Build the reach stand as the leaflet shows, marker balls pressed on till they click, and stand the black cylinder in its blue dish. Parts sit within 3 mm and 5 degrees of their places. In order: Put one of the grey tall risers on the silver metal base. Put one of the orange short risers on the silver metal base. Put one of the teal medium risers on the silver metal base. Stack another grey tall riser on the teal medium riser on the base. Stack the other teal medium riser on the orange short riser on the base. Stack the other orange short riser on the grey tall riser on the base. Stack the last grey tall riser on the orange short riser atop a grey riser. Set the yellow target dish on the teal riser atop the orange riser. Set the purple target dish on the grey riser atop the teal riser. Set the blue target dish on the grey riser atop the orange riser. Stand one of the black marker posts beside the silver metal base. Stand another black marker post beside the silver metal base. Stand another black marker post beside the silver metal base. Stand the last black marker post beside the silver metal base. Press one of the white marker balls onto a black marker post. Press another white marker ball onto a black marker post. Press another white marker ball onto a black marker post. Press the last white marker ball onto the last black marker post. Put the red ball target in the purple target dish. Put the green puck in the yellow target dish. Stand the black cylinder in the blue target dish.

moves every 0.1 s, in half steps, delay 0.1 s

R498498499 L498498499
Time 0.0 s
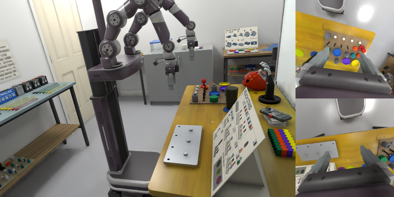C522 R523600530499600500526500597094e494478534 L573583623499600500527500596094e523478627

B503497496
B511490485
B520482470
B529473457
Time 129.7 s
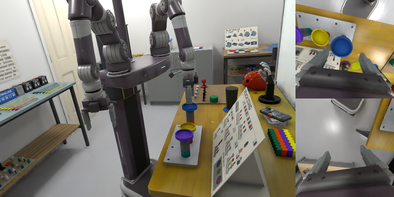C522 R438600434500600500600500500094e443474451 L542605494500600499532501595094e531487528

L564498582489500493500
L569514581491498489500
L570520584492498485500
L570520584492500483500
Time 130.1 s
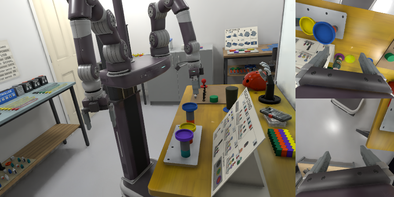C522 R438599434500600500600500500094e443474451 L556603511505599490532508594094e538482540

Re499500502 L570520586493500481500e549508532
L574518591495498480500e551512541
L580518595498498477500e546520550
L576518594503498476500
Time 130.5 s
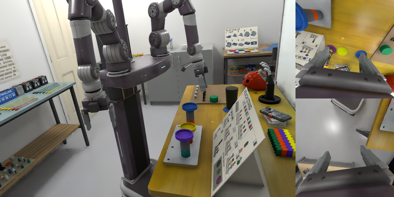C522 R438600434500600500600500500094e443474451 L570608528518597484533509594094e548484548

L573518591505496474500
L571520590506496477500
L567520589506498485500
L565520588504498493500
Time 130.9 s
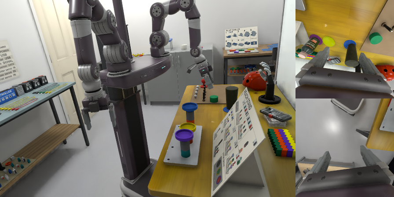C522 R438599434500600500600500500094e443474451 L587612547534593485533503595094e557490559

L565520588503498497500
L565520586
L565520586
L565520586
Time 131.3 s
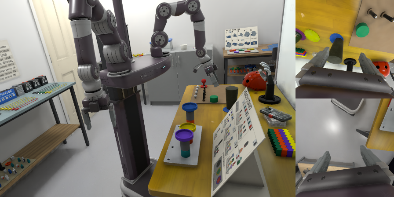C522 R438599434500600500600500500094e443474451 L601617566536592486533501595094e567495574

L565520586
L565520586
L563520588
L561518585
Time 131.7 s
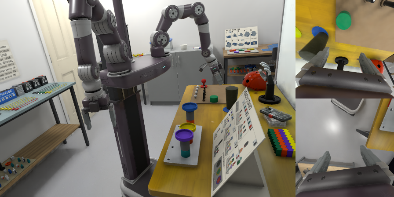C522 R438599434500600500600500500094e443474451 L615622584536592486532501595094e576501588

L559518579
L552520568
L536520549
L521520529
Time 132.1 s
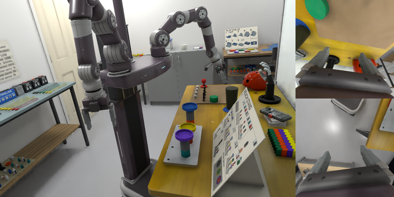C522 R439599434500600500600500500094e443474451 L628627601536592486532501595094e583508600

hold
L503500505
L499498502
hold
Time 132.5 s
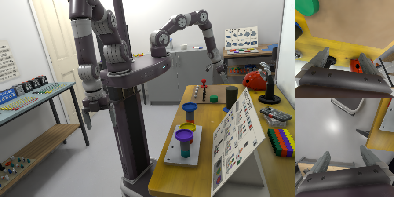C522 R439599434500600500600500500094e443474451 L630629605537592487532501595094e584512603

hold
hold
hold
L499498498
hold
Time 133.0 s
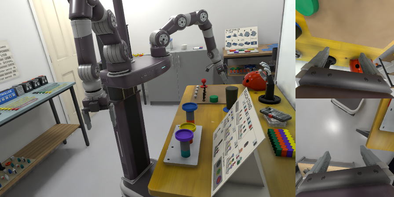C522 R439599434500600500600500500094e443474451 L630629605537592487532501595094e584512602

hold
hold
B498497500
B493488500
B486477500
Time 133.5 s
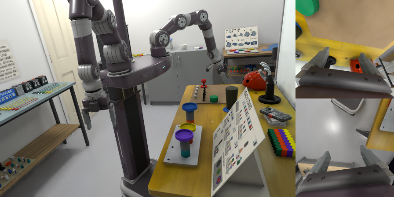C522 R438599434500600500600500500094e442474451 L630630604537592487532501595094e584512602

B480466500
B475457500
B471452500
B470450500
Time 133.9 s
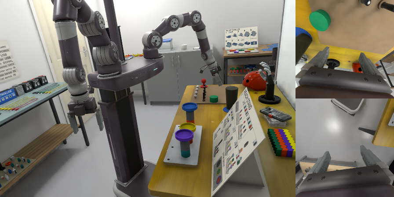C522 R423599428500600500600500500094e427475445 L615629599537592487532501595094e568511596

B471452500
B474457500
B479464500
B485474500
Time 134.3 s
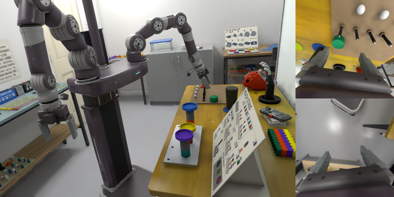C522 R399600419500600500600500500094e404474437 L591629590537592487532500595094e545512588

B491486500
hold
hold
hold
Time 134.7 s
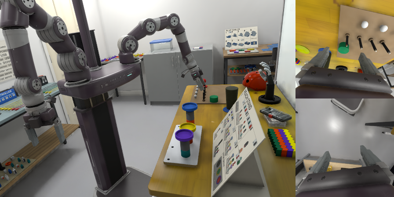C522 R391600416500600500600500500094e396474434 L583629587537592487532500595094e537512585

hold
hold
hold
hold
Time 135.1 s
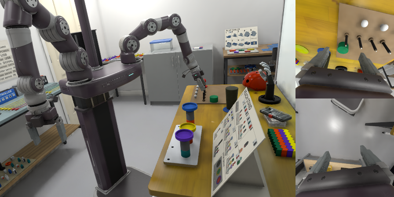C522 R392599417500600500600500500094e396474434 L584629587537592487532501595094e537512585

hold
L500500500500500500460
L498498499500500500460
L498498499500500500460
